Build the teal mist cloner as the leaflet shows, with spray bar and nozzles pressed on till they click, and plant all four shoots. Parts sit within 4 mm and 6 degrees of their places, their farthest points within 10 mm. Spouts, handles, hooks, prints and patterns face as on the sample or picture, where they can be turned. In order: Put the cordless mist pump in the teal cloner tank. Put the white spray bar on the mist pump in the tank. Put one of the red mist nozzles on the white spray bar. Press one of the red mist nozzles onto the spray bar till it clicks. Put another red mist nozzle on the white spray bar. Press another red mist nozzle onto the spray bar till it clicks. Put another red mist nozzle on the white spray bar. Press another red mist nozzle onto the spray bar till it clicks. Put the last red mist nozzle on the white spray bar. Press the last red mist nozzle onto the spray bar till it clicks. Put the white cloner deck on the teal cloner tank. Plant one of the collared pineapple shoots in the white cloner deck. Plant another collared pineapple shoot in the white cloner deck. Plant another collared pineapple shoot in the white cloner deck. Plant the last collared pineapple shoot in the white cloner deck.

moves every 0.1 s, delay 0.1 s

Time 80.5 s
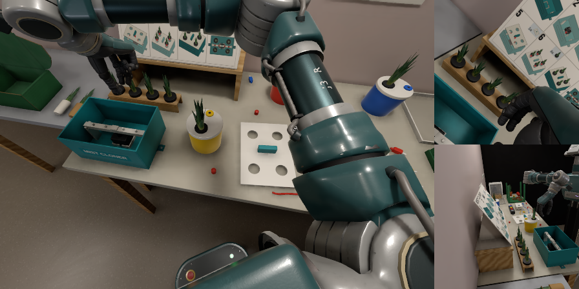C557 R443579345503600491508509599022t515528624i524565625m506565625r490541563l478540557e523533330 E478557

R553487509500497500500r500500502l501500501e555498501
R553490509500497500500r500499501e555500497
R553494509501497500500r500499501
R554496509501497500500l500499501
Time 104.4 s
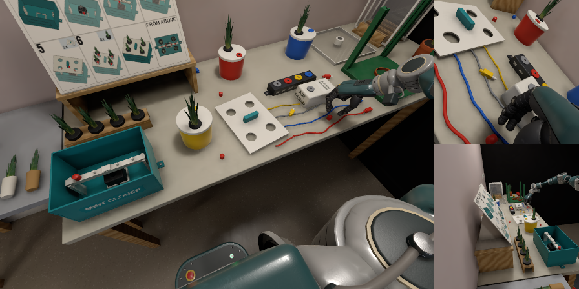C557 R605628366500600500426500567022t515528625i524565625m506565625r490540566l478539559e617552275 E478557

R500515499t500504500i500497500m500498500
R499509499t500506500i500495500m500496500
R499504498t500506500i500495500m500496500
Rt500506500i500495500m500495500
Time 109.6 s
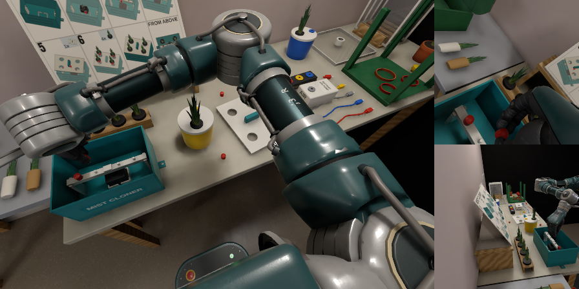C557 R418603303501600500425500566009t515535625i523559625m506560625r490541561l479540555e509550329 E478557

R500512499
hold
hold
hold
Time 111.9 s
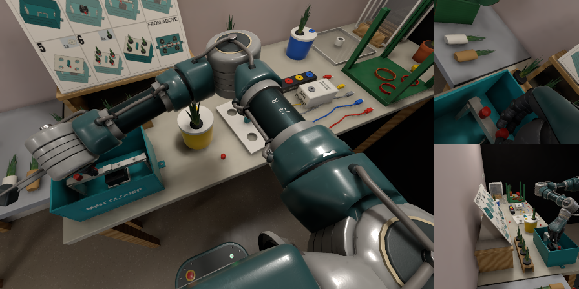C557 R418614301499600501425499566009t515535625i524559626m506560625r490541561l479540555e508556328 E478557

Rt500499500i500502500m500502500r500500501
Rt500498500i500503500m500503500
Rt500497500i500503500m500503500
Rt500495500i500503500m500503500
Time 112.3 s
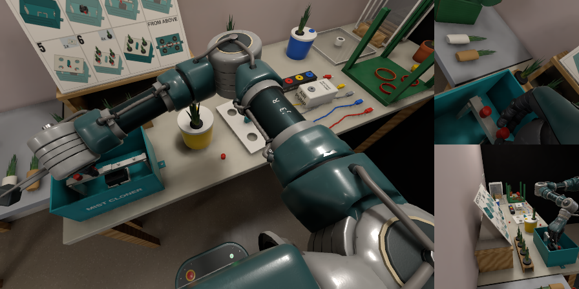C557 R418614301499600500424499565014t515533625i524561626m506563625r491541562l479540555e509556328 E478557

Rm500501500r500500502l500500502
R500498499l500499502
R500494499500501500500i500501500l500499502e499492500
R499489499r499500502l500500502e499489500
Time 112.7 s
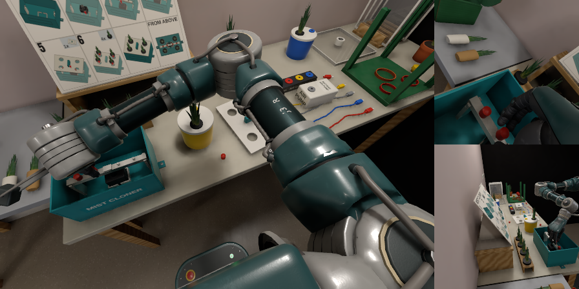C557 R418613301499600500424499565020t515529625i524564626m506564625r491541563l479539557e509556328 E478557

R499488499500501499500e499492500
R498490501t500504500i500496500m500497500r500499502l500500502
R498495502t500506500i500494500m500495500
R498498502t500506500i500494500
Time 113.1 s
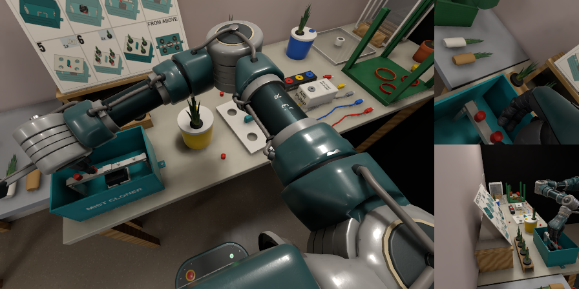C557 R417609302500600500425500566017t515531625i524562626m506563625r490540566l478539559e508553328 E478557

Rt500506500i500494500m500495500
R499501499t500506500i500494500m500495500
Rt500506500i500493500m500495500
Rt500506500m500495500
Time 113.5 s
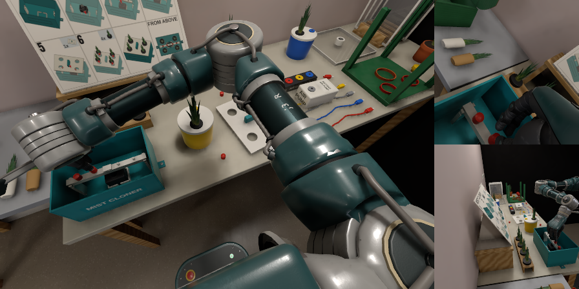C557 R417609302500600500425500566003t515538625i524555626m506556625r490540566l478539560e508552328 E478557

Ri500496499m500495500
Rt501506498i499496498m500498499
Rt501511496i498495498m500496498r500501498l501501498
Rr500500497l501501497
Rt501504498i499497499m500499499
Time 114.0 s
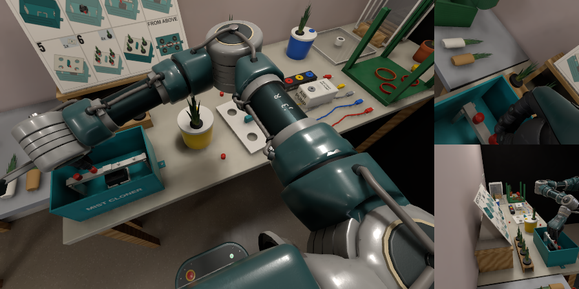C557 R417609302500600500425500566000t515543624i524551625m506552625r490540566l478539559e508552328 E478557

R500502499499500500500t501504499r500500497l500500498
R499504500t501504499i500497499r500500497l500500498
R500505500r500501498
R500506498i499496499
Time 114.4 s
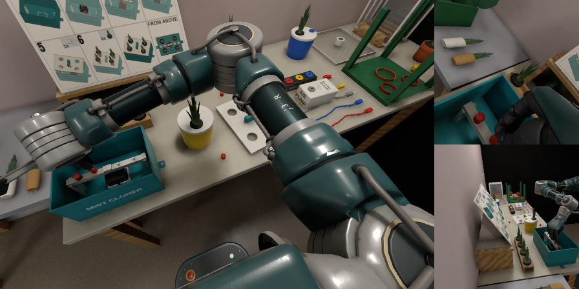C557 R417610302500600499425500566000t515543624i524551625m506553625r490540562l479540556e508553328 E478557

R501515498t501506498i499495498m500497499
R502523499t501507498
R502522500
hold
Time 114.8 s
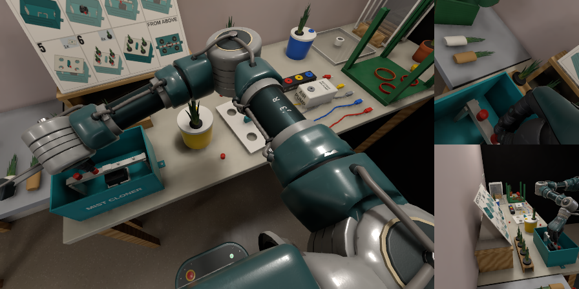C557 R416612303499600500425499566000t514544624i524550625m506553625r491541561l479540555e508556329 E478557

R500518500500500498500
hold
R501516501t501506498i498496499
R501507501t501501499i499500500m500501499r499500501l500500501
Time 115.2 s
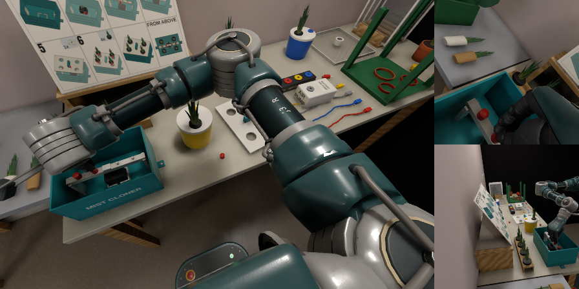C557 R416613303499600500425499566000t514544624i525550625m506553625r491541561l479540555e507556329 E478557

R502496502t501491500i499508500m500507500r500500502l500500502
R506483507t500485501i501514501m500512501r500501503l500499503e510487504
R514472513t500485501i502515501r500501503
R525473523i500509499r500500502l500500502
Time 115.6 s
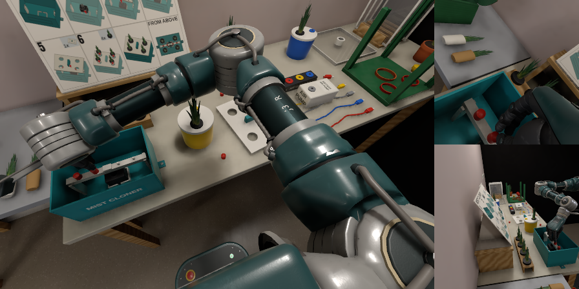C557 R418610304501600499425501566005t515538624i524557626m506559625r490541563l479539557e510553329 E478557

R534482533i499503499m500502500
R538490539r500499501e552495509
R538495540e551495505
R538499540r500499501e551500502
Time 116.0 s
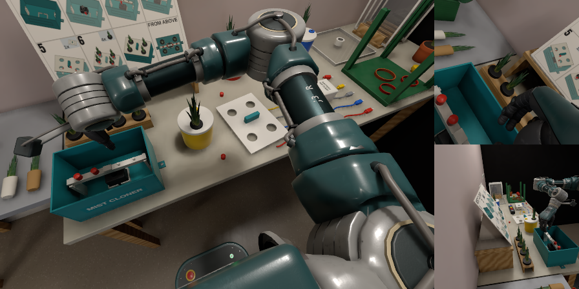C557 R431602317500600500425500566022t515528625i524566625m506565626r490541565l478539559e528549333 E478557

R537499541e549503499
R538499541e548502496
R538500540e545500493
R538500540e541501492
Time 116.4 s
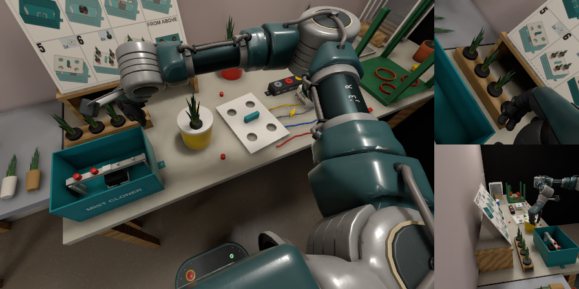C557 R447601335500600499425500566023t515528625i524566625m506565626r490540566l478539559e549549333 E478557

R538499540e539501490
R538499541
R538501540
R537501540
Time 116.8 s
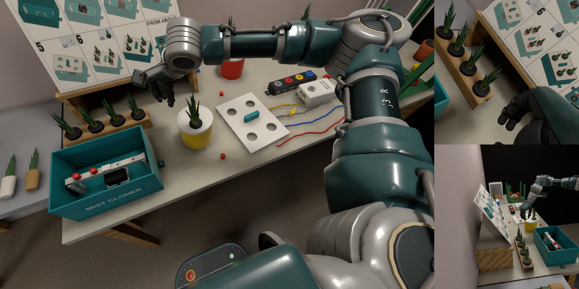C557 R464600353500600499425500566023t515528625i524566625m506565626r490540566l478539559e566548328 E478557

R537503540
R537505540e519504491
R538507540e515504492
R537512539e512505494
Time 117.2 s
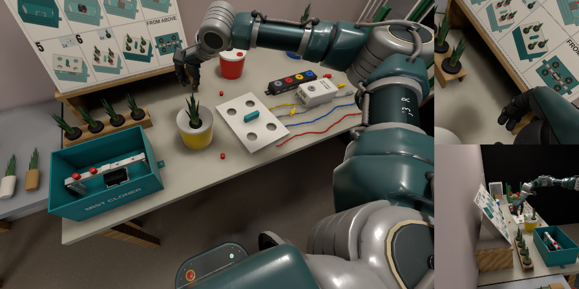C557 R480602371500600499425500566023t515528625i524566625m506565626r490540566l478539559e576551324 E478557

R536516538
R534522536
R531529533
R525536526
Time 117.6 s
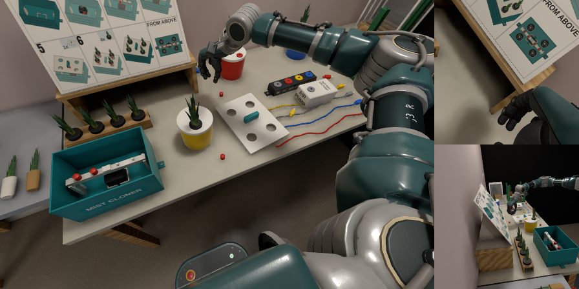C557 R496609389500600499425500566023t515528625i524566625m506565626r490540566l478539559e579555322 E478557

R517539518501501500500
R509534509
R503523502
R500511499
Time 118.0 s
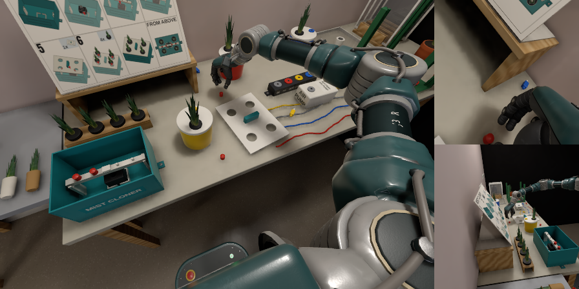C558 R504625397500600499426500567023t515528625i524566625m506565626r490540566l478539559e578562322 E478557

Re498500501
hold
hold
hold
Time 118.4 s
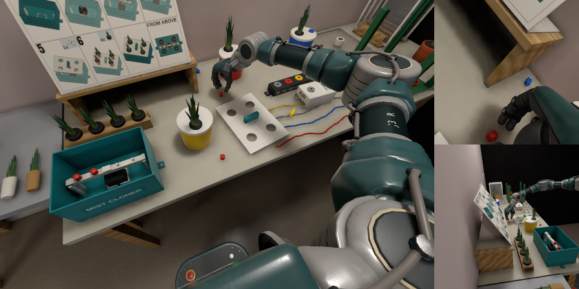C557 R504628398500600500426500567023t515528625i524566625m506565626r490540566l478539559e577563322 E478557

hold
hold
R499499498
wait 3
R498507499
R497515500
R498518500
